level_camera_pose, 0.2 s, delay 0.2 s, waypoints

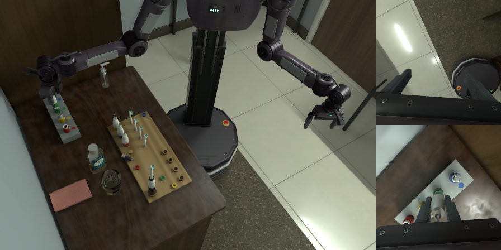R -507 1141 946, -14 99 3, 13 -1 99, 26. L 660 1149 870, 0 100 0, -100 0 -4, 110. Base. Camera 1256, 6 80 59, 100 -7 0
R373785486486599503513499599026 L665787467500600500400500496110 B500500500

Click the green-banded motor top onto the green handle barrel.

R373788486486599503513499599014
